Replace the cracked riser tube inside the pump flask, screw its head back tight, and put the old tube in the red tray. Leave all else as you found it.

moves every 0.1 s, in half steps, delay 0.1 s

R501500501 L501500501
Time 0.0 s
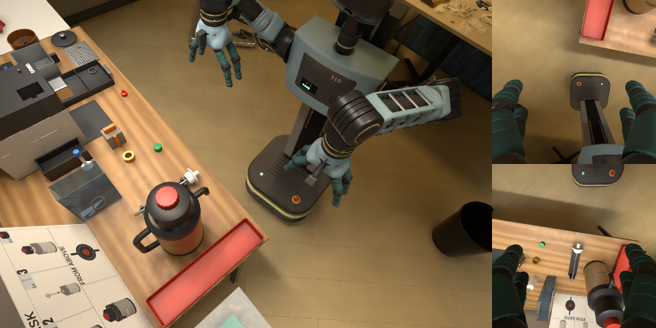C560 R492637404500600500578500437112t519434631i519566631m481566631r481434631e494618471 L553645328500600500422500563112t519566631i519434631m481434631r481566631e617615363

R501496501 L501496501
R501484501e500486497 L501484501e496488499
R503468503e500470497 L503468503e499470499
R504452501e500454497 L503452503e497456500
R504440501e503446494 L503440503e493452501
R503436503e504444493 L501436501e490450501
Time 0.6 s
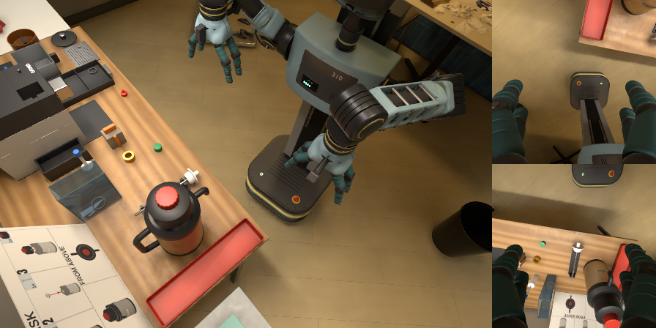C560 R492631404500600500578500437112t519434631i519566631m481566631r481434631e495611471 L553639328500600500422500563112t519566631i519434631m481434631r481566631e616608364

R501440501e503446494 L503442500e493450501
R501448501e500448497 L503448500e496450499
R501448501e500448497 L503448503e497450500
R501448501e500450497 L503448503e499450499
R501448501e500450497 L503448503e497450500
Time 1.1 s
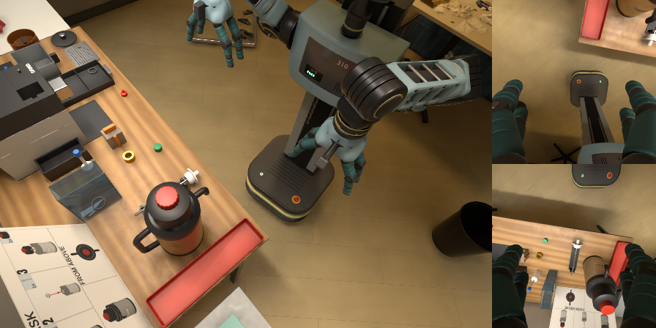C560 R492618404500600500578500437112t519434631i519566631m481566631r481434631e495599471 L553627328500600500422500563112t519566631i519434631m481434631r481566631e616597364

R503448503e500450497 L503448503e496452499
R503448503e500450497 L501448501e496452499
R503452503e499450499 L501452501e497452497
R503462500e493454501 L503462500e504450496
R503476500 L504478501
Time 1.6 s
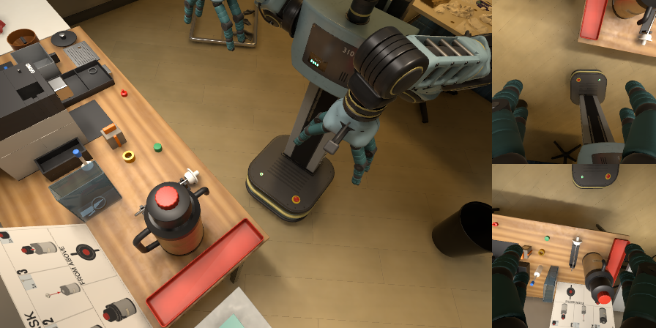C560 R492608404500600500578500437112t519434631i519566631m481566631r481434631e495590471 L553616328500600500422500563112t519566631i519434631m481434631r481566631e616588364

hold
hold
hold
hold
hold
